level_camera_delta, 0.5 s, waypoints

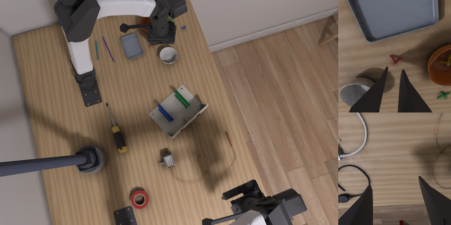R 193 805 -136, 1 100 -2, -39 3 92, 75. L -58 900 485, 8 100 0, 11 -1 99, 22. Camera 1732, 1 98 21, 100 -1 0

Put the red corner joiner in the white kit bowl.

L503518498500499501500
